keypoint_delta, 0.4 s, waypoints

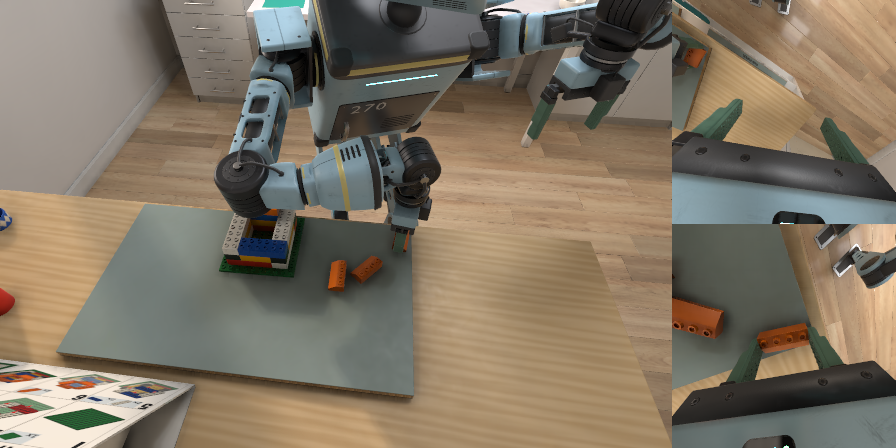R 144 646 498, 0 100 0, 28 0 96, 63. L 412 404 559, 0 100 0, 97 0 24, 110. Base. Camera 683, 0 77 63, 100 0 0

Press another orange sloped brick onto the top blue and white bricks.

R491485500504500509498500489 L500500500 B500500500
